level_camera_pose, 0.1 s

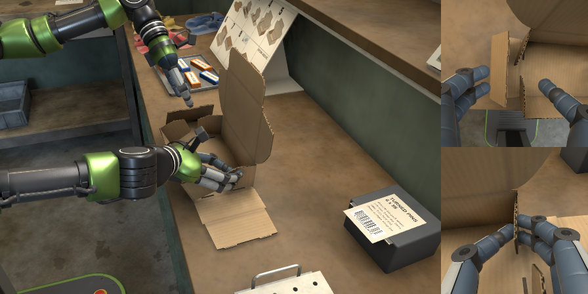R 22 509 588, 83 49 24, 29 -1 -96, 0, tips 0 -5 144, 12 10 147, -12 9 147. L -88 434 797, 36 93 0, 29 -11 -95, 60, tips 0 39 145, 12 -38 147, -12 -38 147. Base. Camera 554, 0 60 80, 100 0 0
R506627397583549524529499404000t500500500i500500500m500500500 L478608449536593500529489405060t500500500i500500500m500500500 B500500500

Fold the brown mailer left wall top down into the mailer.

R505629397581553524529499404000t500528480i500476488m500477488 L484611444538590521538505408060t500501500
